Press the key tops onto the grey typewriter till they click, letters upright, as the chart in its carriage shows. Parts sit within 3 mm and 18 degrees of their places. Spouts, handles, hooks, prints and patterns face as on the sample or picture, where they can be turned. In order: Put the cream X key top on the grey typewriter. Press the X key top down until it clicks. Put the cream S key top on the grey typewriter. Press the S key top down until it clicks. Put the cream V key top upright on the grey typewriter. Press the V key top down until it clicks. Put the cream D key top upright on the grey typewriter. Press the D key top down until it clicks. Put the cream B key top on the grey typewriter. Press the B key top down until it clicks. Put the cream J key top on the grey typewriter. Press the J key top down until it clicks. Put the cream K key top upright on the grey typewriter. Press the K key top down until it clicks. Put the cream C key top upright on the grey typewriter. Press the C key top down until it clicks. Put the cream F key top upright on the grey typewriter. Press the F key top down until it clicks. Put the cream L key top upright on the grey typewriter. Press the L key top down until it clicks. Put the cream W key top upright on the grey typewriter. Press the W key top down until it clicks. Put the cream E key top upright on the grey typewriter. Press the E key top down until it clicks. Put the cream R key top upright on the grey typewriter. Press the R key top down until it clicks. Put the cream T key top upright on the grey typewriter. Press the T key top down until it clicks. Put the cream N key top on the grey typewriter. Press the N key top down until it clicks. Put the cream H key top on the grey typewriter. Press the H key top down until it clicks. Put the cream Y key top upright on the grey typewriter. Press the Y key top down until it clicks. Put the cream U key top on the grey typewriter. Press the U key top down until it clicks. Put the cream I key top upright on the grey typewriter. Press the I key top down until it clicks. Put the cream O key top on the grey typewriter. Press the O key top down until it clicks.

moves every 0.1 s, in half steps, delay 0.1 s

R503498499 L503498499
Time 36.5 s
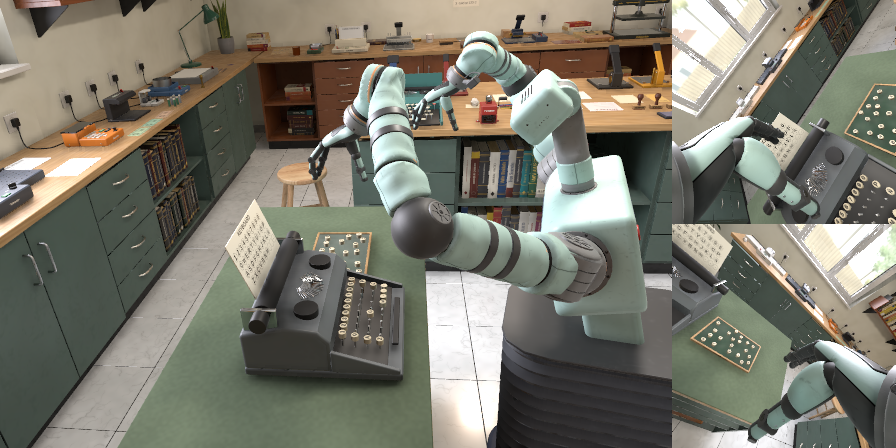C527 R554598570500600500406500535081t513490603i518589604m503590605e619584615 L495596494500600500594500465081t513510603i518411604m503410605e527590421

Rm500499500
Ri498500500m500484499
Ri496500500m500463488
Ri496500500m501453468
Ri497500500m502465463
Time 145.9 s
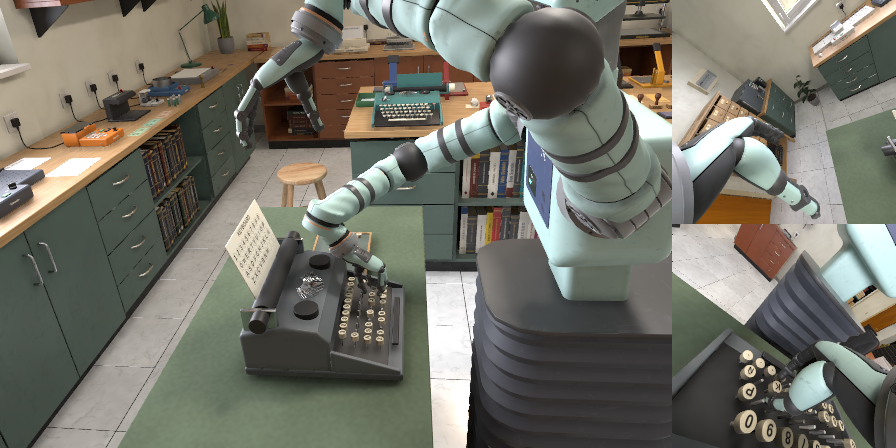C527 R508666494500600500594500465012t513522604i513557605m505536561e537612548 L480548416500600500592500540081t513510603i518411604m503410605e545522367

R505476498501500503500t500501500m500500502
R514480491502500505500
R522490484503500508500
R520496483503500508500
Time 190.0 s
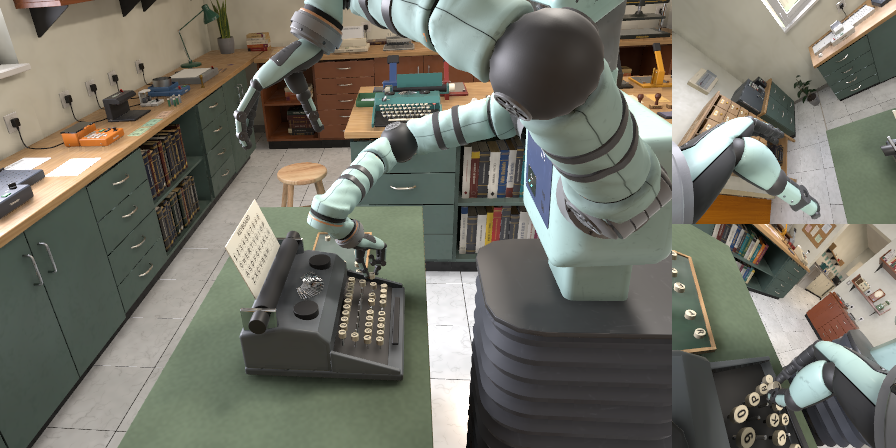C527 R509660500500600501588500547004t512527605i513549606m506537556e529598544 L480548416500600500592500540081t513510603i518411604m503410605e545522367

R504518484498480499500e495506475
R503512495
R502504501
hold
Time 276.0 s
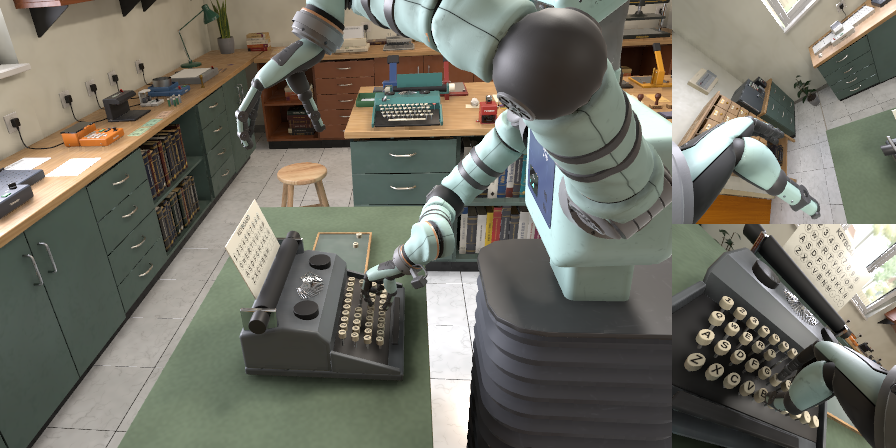C527 R511666481493600503408492538011t513523605i513556606m506536562e556637542 L480548416500600500592500540081t513510603i518411604m503410605e545522367

R507466573502466496500e488436609
R507478599502454496500i500499500e502404646
R509490611502448496500e527384654
R509492616500446496500
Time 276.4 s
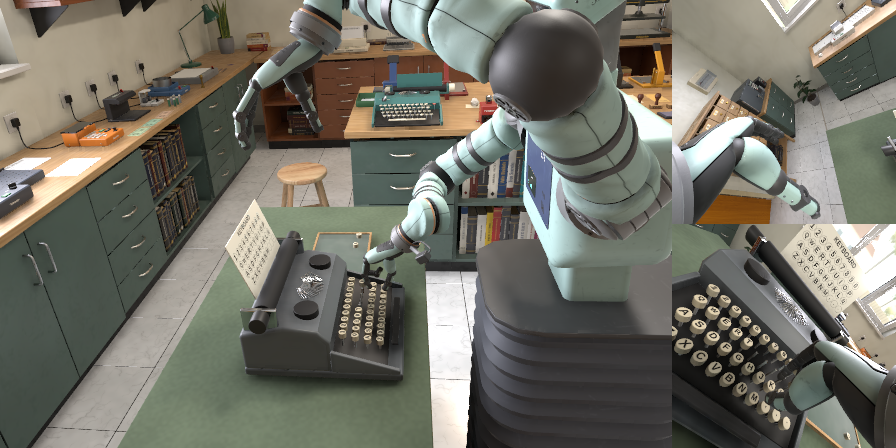C527 R512661498494600502401494511011t513523605i513556606m506536562e558619571 L480548416500600500592500540081t513510603i518411604m503410605e545522367

R507494615500444496500
R502498612502442496500
R495502613502442496500
R487510611500442496500
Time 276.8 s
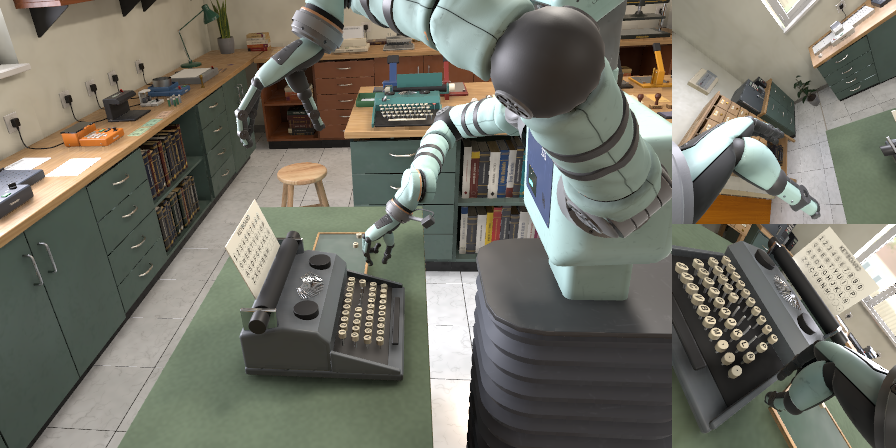C527 R513661522497600502405498469011t513523605i513556606m506536562e574593592 L480548416500600500592500540081t513510603i518411604m503410605e545522367

R479516604500446496500
R480512582498458499500e486424501
R483508559499470502500e471442491
R486506549502476501500e475464491
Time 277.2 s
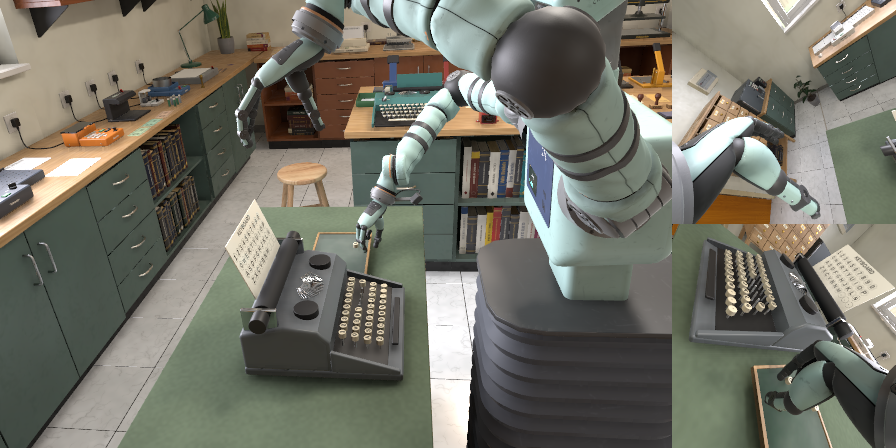C527 R509665543498600500422499437011t513523605i513556606m506536562e573577594 L480548416500600500592500540081t513510603i518411604m503410605e545522367

R487506547503478499500
R486512556502472496500
R482516577501458498500
R480518585498452499500
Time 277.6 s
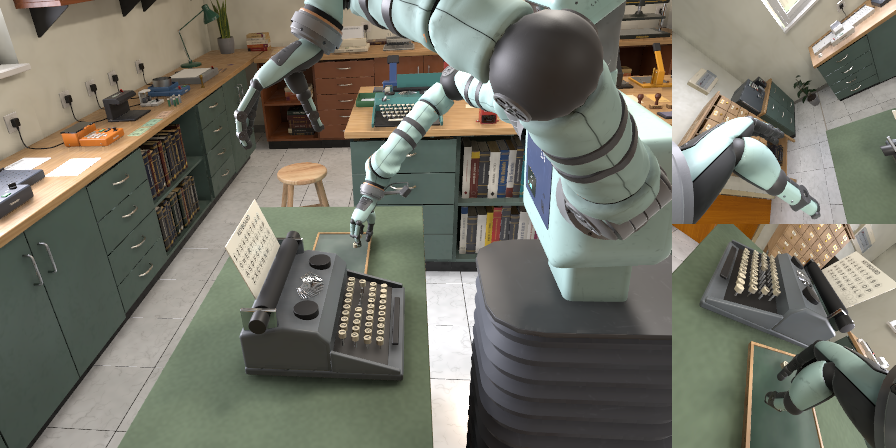C527 R505667553499600502434501425011t513523605i513556606m506536562e573579594 L480548416500600500592500540081t513510603i518411604m503410605e545522367

R481518576498458499500
R485518555500468500500
R490516531500482500500e483540484
R498512512500492500500e492530489
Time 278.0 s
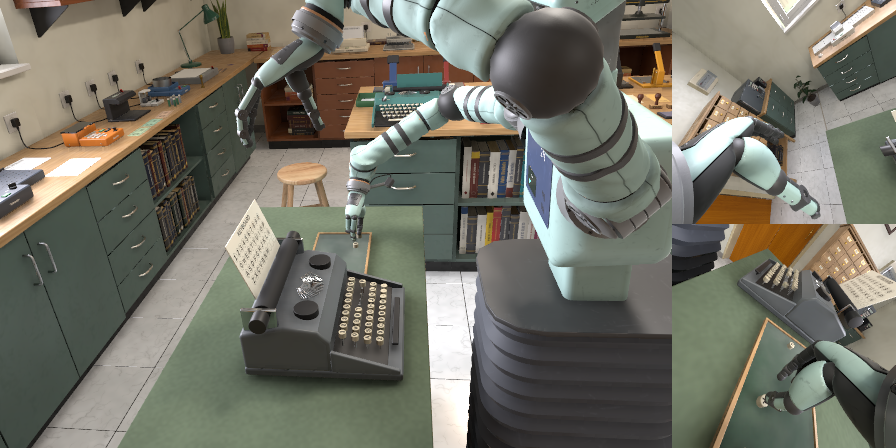C527 R501672570500600500460500408011t513523605i513556606m506536562e571591592 L480548417500600500592500540081t513510603i518411604m503410605e545522367

R503506504e498516495
Re499510497
hold
hold
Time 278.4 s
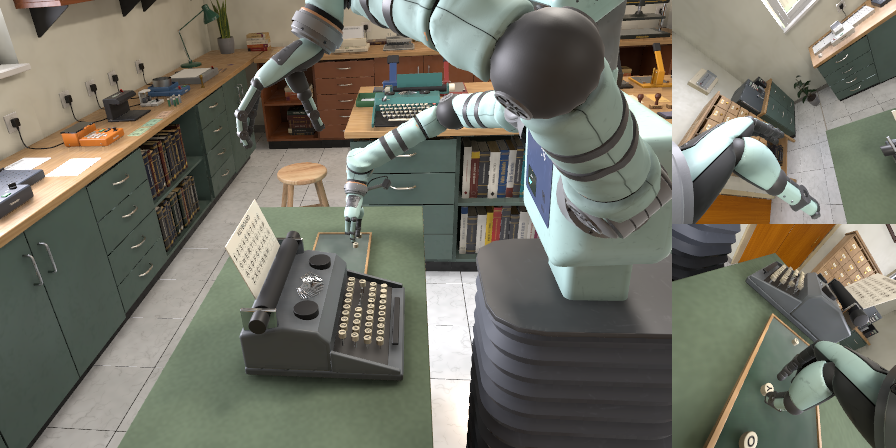C527 R501674571500600499463499407011t513523605i513556606m506536562e570595590 L480548416500600500592500540081t513510603i518411604m503410605e545522367

hold
hold
hold
hold
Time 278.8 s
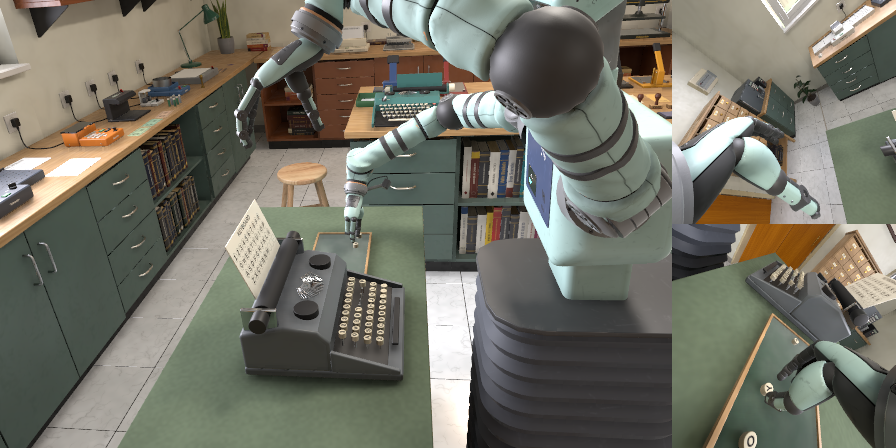C527 R501674571500600500463499407011t513523605i513556606m506536562e570596590 L480548416500600500592500540081t513510603i518411604m503410605e545522367

R502496496
hold
R502496496
hold
hold
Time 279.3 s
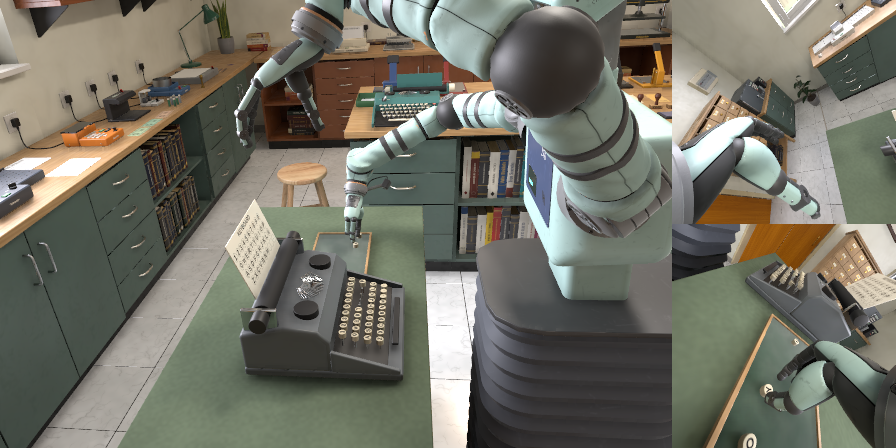C527 R501674571500600500463500407011t513523605i513556606m506536562e570595590 L480548416500600500592500540081t513510603i518411604m503410605e545522367

R503508499
R503520499
R502520496e497526492
R501514498e499524493
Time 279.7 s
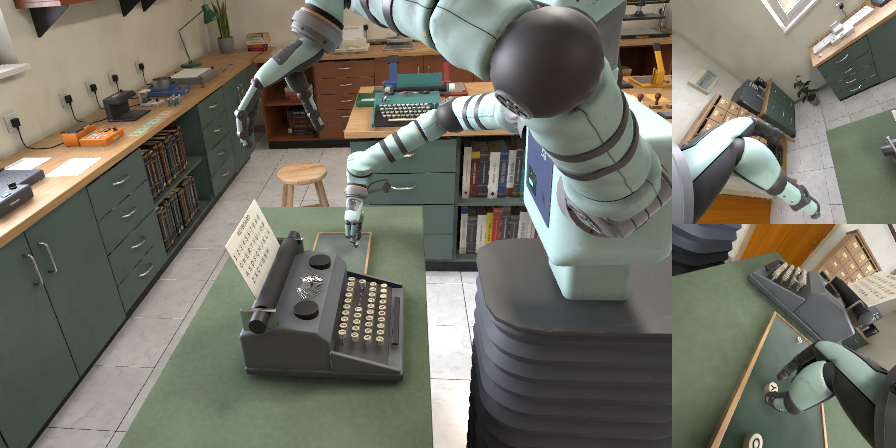C527 R501678571500600499463499407011t513523605i513556606m506536562e570599589 L480548416500600500592500540081t513510603i518411604m503410605e545522367

Re500514496
R501498498
hold
hold
Rt500503500i500496500
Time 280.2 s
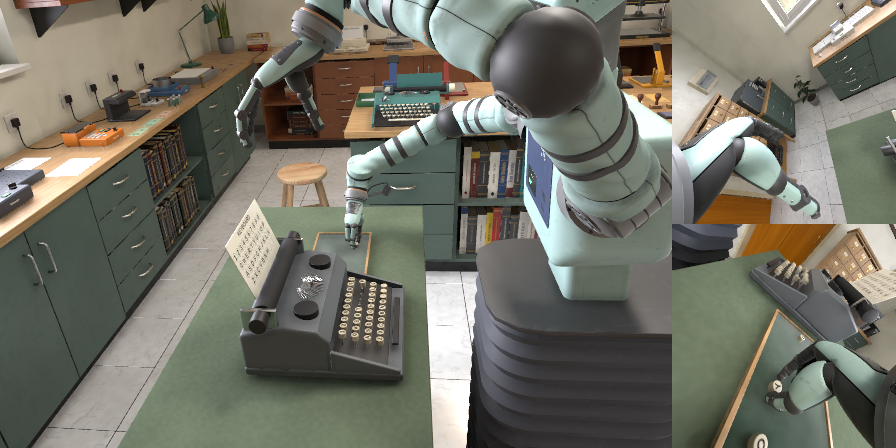C527 R501679571500600499463499407011t513523605i513556606m506536562e570600589 L480548416500600500592500540081t513510603i518411604m503410605e545522367

Rt499505500i500493500
Rt500505500i501493500
Rt500505500i501493500
Rt500502499i500496499
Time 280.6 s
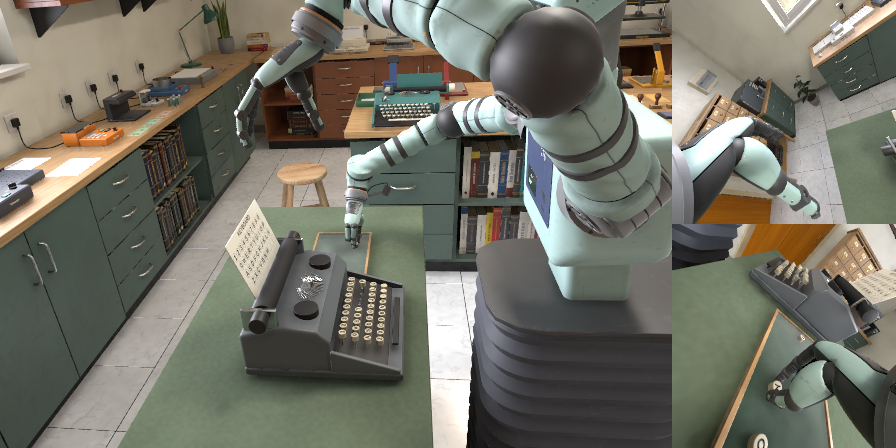C527 R501679571500600500463499407005t513526605i513551607m506536562e570600589 L480548416500600500592500540081t513510603i518411604m503410605e545522367

Rt501506498i501493497m500500499
Rm500500497
Rt500509498i501493498
Rt500508498m500500497
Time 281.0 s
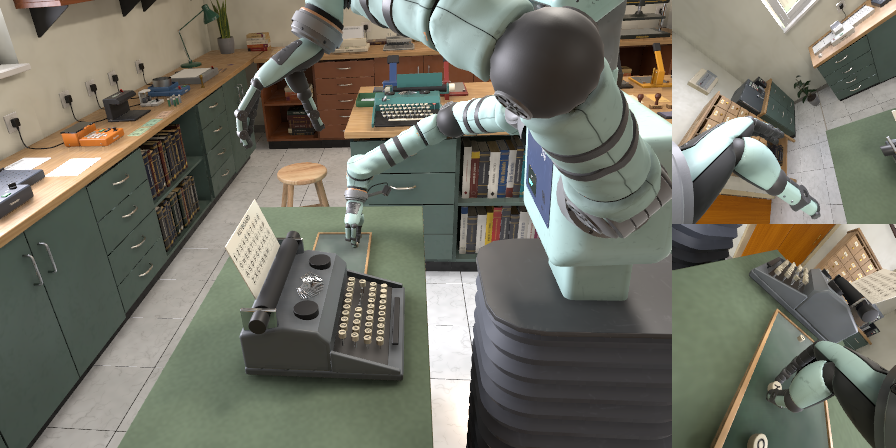C527 R501679571500600500463500407004t513526605i513549606m506536560e570600589 L480548416500600500592500540081t513510603i518411604m503410605e545522367

hold
Ri501492498m500500498
R503494499
R501478498
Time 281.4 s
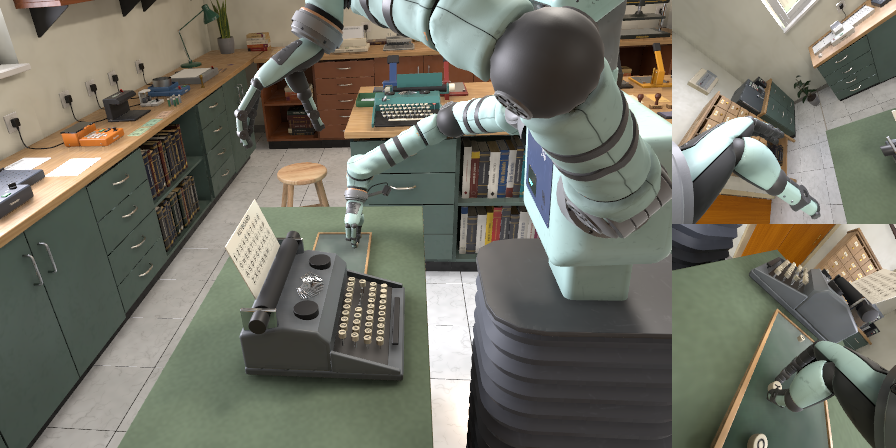C527 R501679571500600500463500407003t512527605i513550606m506536558e570600589 L480548416500600500592500540081t513510603i518411604m503410605e545522367

R502460492500494500500t501507498m500501498
R505452464500470500500t501506499i501493498
R506452437499444502500i501494498m500500499
R506458420498428504500m500500501
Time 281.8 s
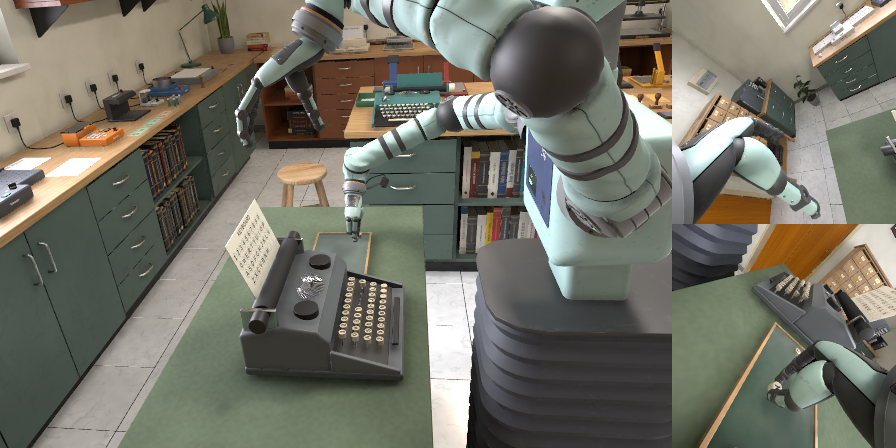C527 R501670564499600499484499401004t513526605i513549606m506537556e568596589 L480548416500600500592500540081t513510603i518411604m503410605e545522367

R507464409498422504500
R507468404498418504500t501507498i501494498e441496467
R509468405500418504500i501493498
R508468407500418504500t501508498m500500499
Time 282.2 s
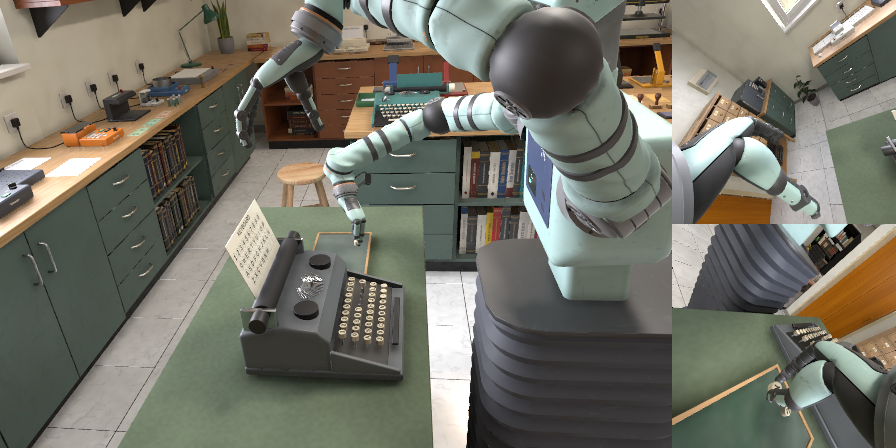C527 R502663544496600497544499410004t513527605i513549606m506537557e557596583 L480548416500600500592500540081t513510603i518411604m503410605e545522367

R508470407500418504500
R508472407502418505500t501506498
R505478405501418507500i501494498
R502486406501418507500i501493498m500500501
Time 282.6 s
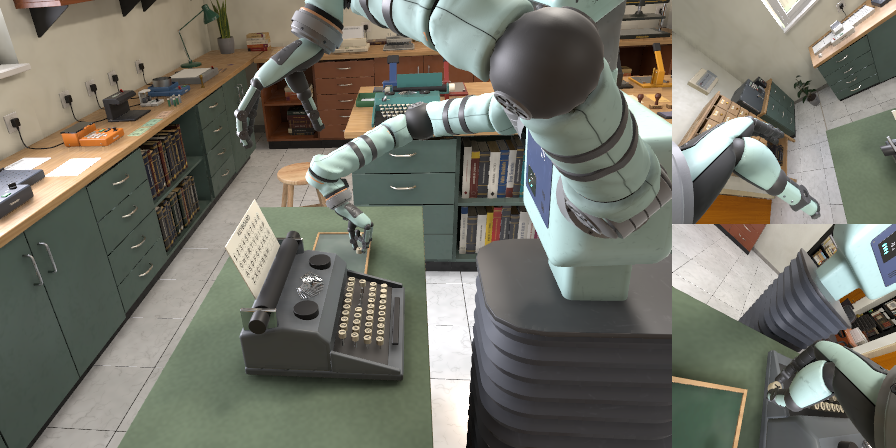C527 R503658524494600495589503454004t513527605i513549606m506537556e543596571 L480548416500600500592500540081t513510603i518411604m503410605e545522367

R500492405503420506500t501507498
R498496404503420508500i501493498
R498498404503420508500m500500499
R499498407504422509500
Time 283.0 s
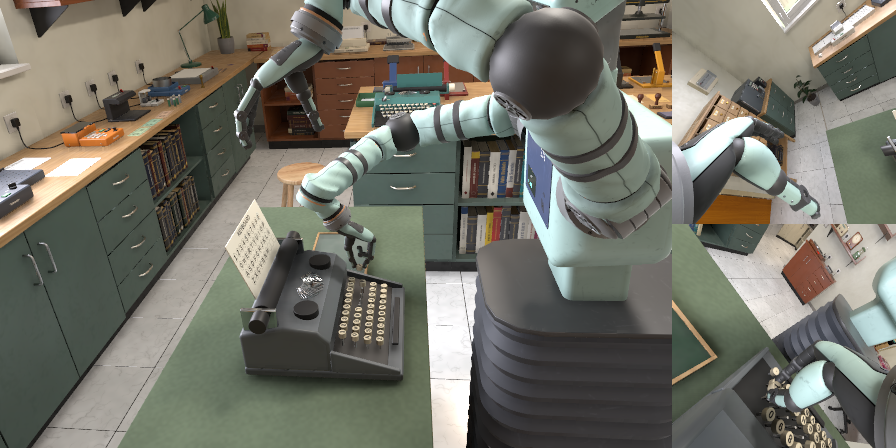C527 R503657503493599493599508515004t513527605i513549606m506537557e531596551 L480548416500600500592500540081t513510603i518411604m503410605e545522367

R500496410503424511500
R498498422502432510500
R500502436503446508500
R501510460502466505500
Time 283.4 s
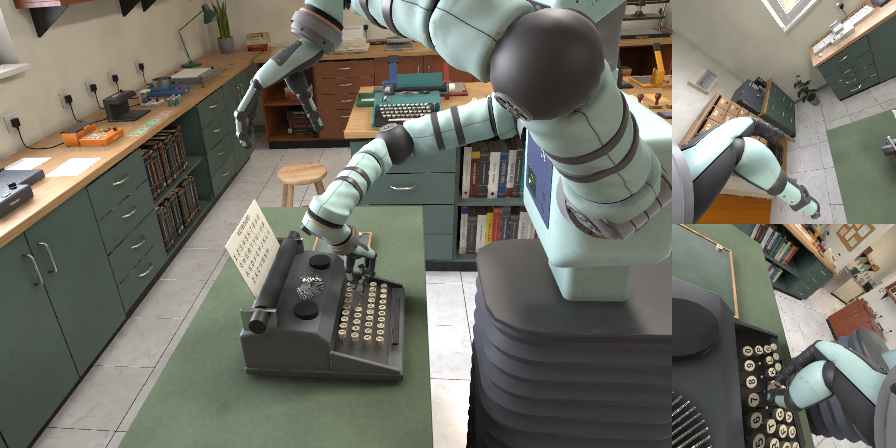C527 R502658485490599491578513561004t513527605i513549606m506537556e526597532 L480548415500600500592500540081t513510603i518411604m503410605e545522367

R501516480501482503500t500506499i501494498
R503512495m500500501
R502502501499498502500
hold
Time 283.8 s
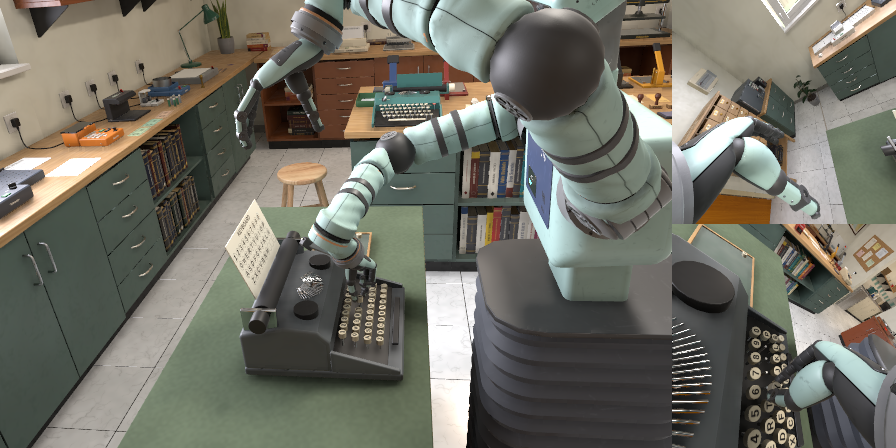C527 R502661482490599490572514568004t513526605i513549606m506537556e526599529 L480548416500600500592500540081t513510603i518411604m503410605e545522367

hold
R504498502
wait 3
R503498504
R502498505
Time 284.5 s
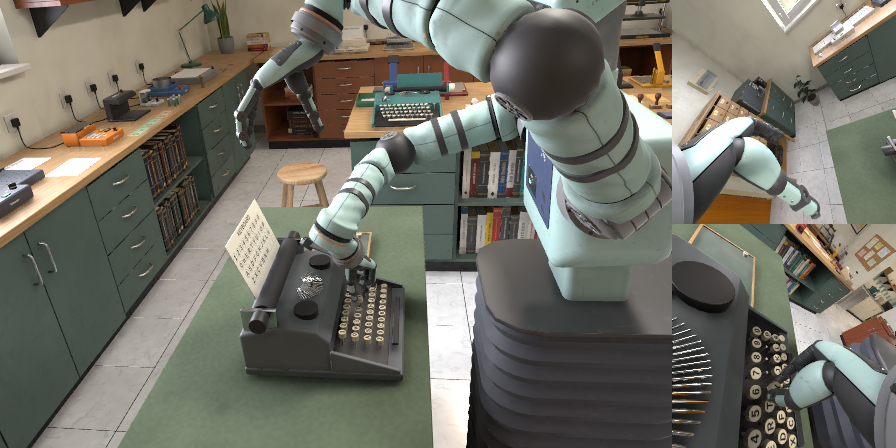C527 R502661482490599490572514568004t513526605i513549606m506537557e526599529 L480548416500600500592500540081t513510603i518411604m503410605e545522367

hold
hold
hold
R503504504500504500500
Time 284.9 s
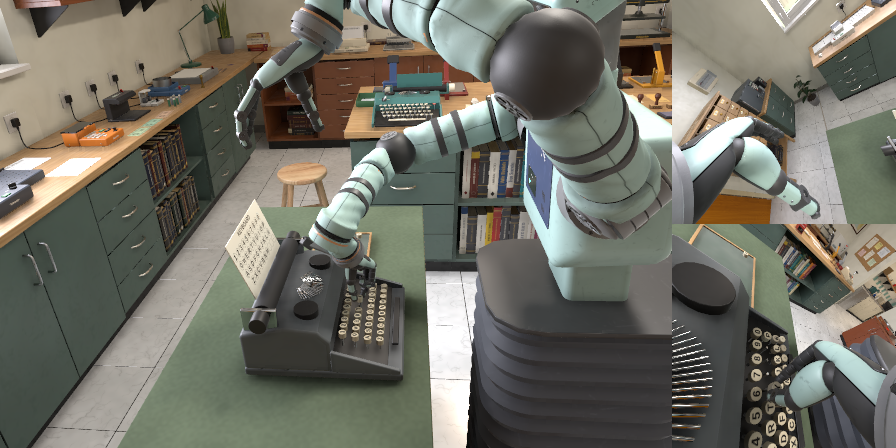C527 R502661482490599490572514568004t513526605i513549606m506537557e526599529 L480548416500600500592500540081t513510603i518411604m503410605e545522367

R503510504500506500500
R503512504
R503512504
hold
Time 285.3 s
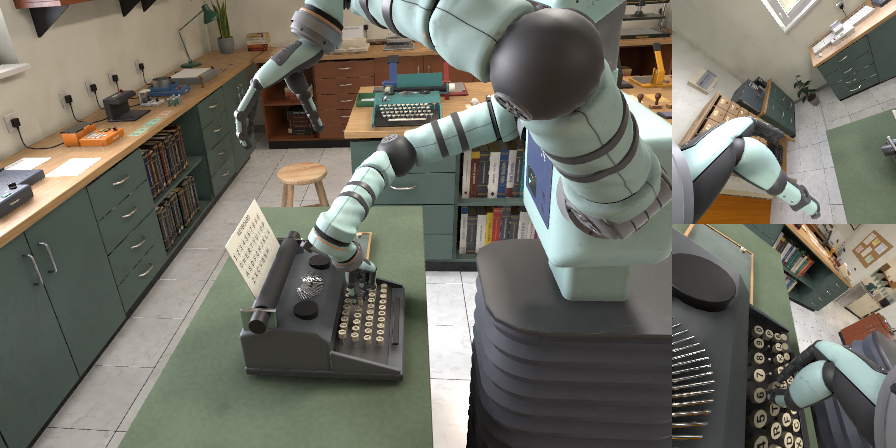C527 R502664483490599491574514566004t513526605i513549606m506537557e527601529 L480548416500600500592500540081t513510603i518411604m503410605e545522367

hold
hold
Rt500503499i500497499
Rt500499500i500499500
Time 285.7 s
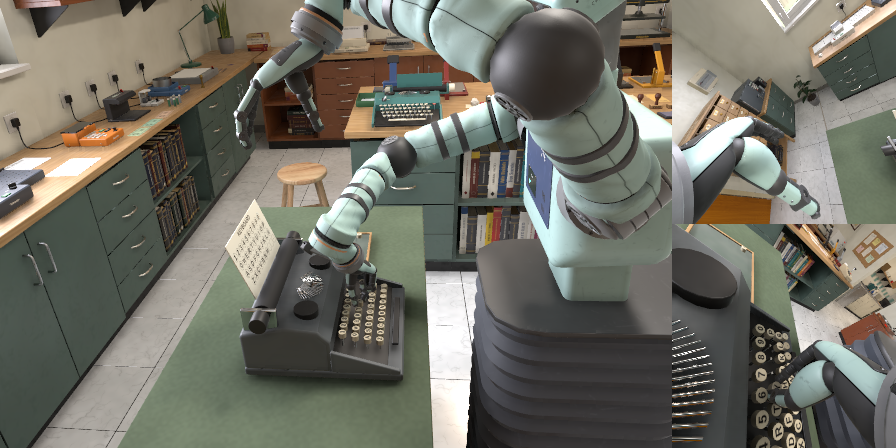C527 R502664483490599491574514566005t513526605i513549606m506537557e527601529 L480548416500600500592500540081t513510603i518411604m503410605e545522367

Ri500501500
R502498501t500499500i500502500
Rt500498500i500502500
Rt500497500i499503500
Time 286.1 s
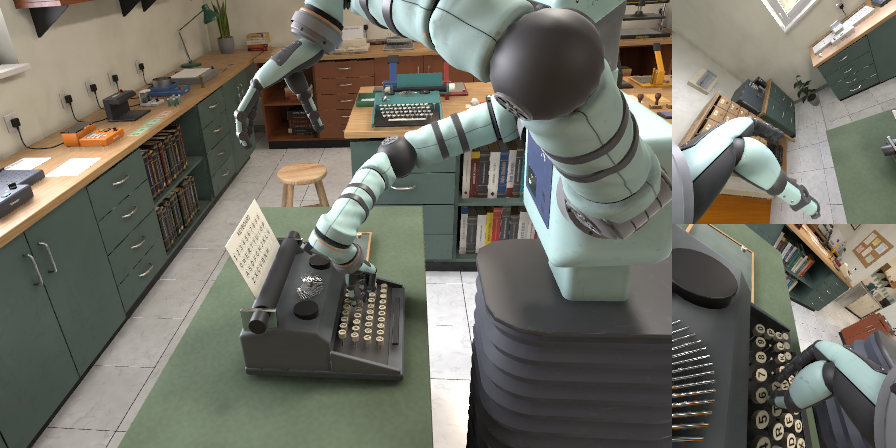C527 R502664483490599491574514566007t513524605i513551606m506537557e527601529 L480548416500600500592500540081t513510603i518411604m503410605e545522367

Rt500496500i499506500m500500502
Rt500498499
Ri500503499
Rm499500502
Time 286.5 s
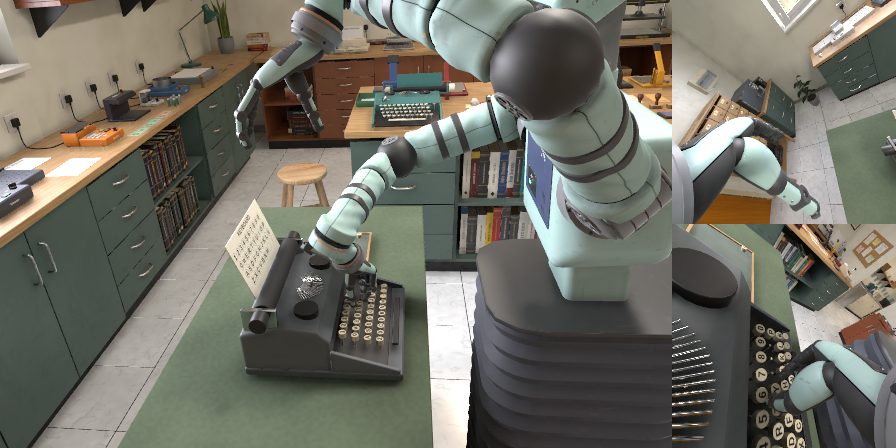C527 R502664483490599491574514566013t512521604i512556606m506537559e527602529 L480548416500600500592500540081t513510603i518411604m503410605e545522367

R505490503
R508476502503500499500m500500502
R513474505505500496500t500501500
R521486507506502492500m500500501
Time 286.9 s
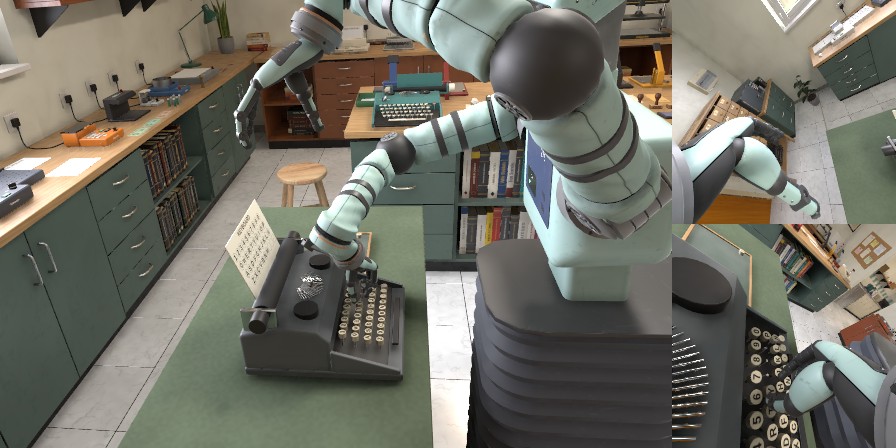C527 R503661483491599492574512566013t512521604i513556605m505537561e526598530 L480548416500600500592500540081t513510603i518411604m503410605e545522367

R521496507506502492500m500500501
R512498504503500495500
hold
Rm500499501
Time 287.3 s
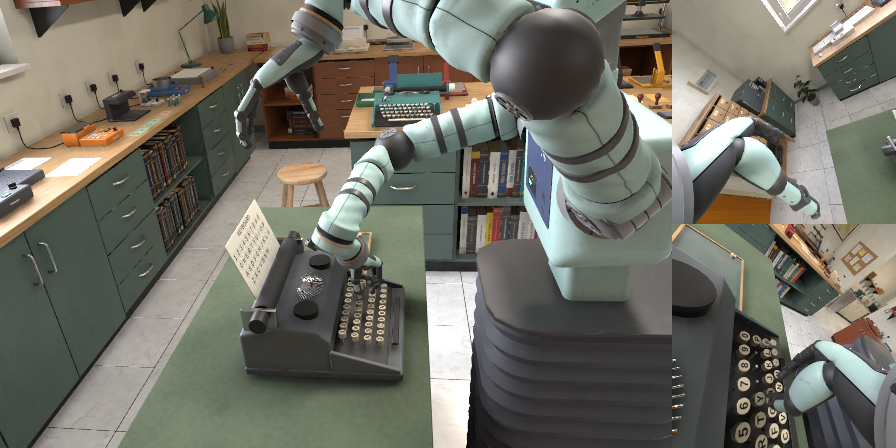C527 R506661484495600495575507566012t512522604i513556605m506537562e526597529 L480548416500600500592500540081t513510603i518411604m503410605e545522367

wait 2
R501504507
R497512510
R498516508
R501518503
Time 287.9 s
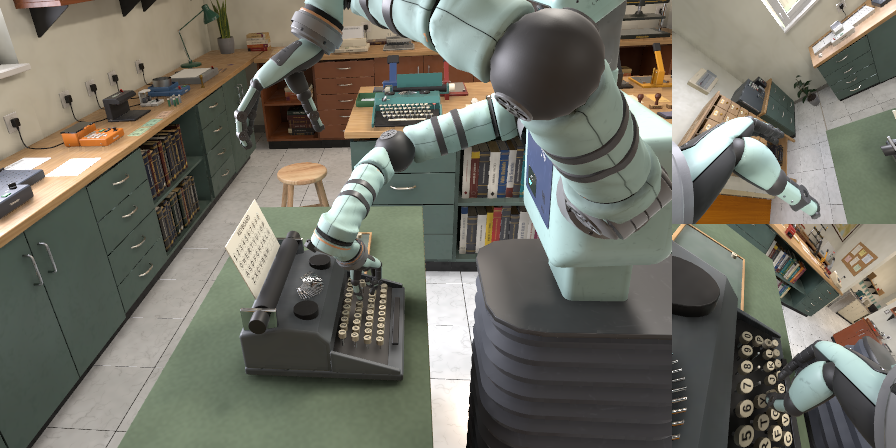C527 R505663485495600495575507566012t512522604i513556605m506536562e526599529 L480548416500600500592500540081t513510603i518411604m503410605e545522367

R504516502
R504520502t500500501
hold
R503522504
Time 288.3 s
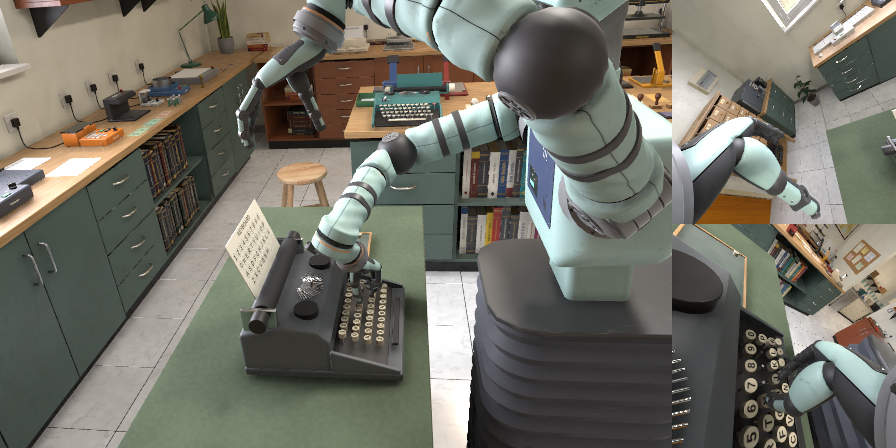C527 R505664485493600494574509566011t513523604i513556605m506536562e527600530 L481548415500600500592500540081t513510603i518411604m503410605e545522367

hold
hold
R503502504
R503486506503504495500
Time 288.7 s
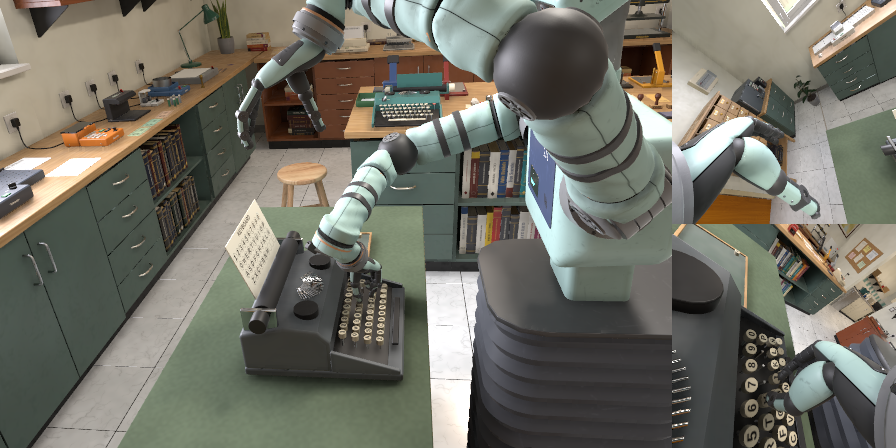C527 R505664485493600494574509566011t513523604i513556605m506536562e527600530 L480548416500600500592500540081t513510603i518411604m503410605e545522367

R503472520500526496500t499500501
R505466534500550496500
R507476547498568495500t500500499
R508488554497576496500t501500499
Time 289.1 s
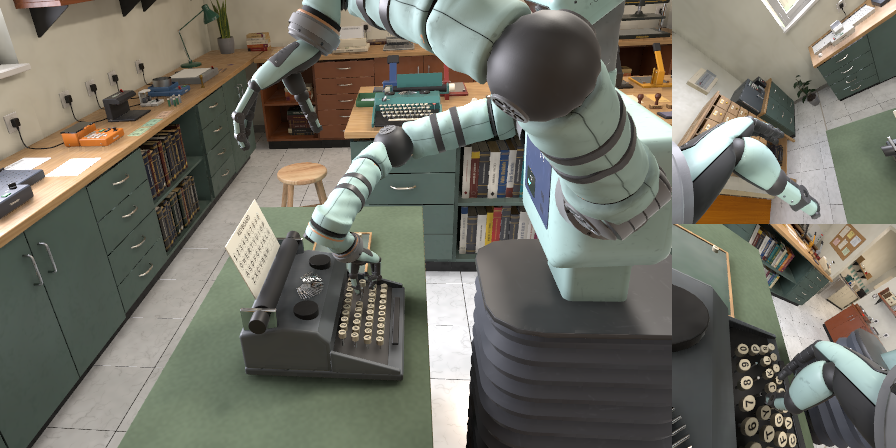C527 R505659490495600496589507545011t512522605i513556605m506536562e527595539 L479548416500600500592500540081t513510603i518411604m503410605e545522367

R504494556497578496500
R502496556497578494500
R503498554497578494500
R503498554497578496500
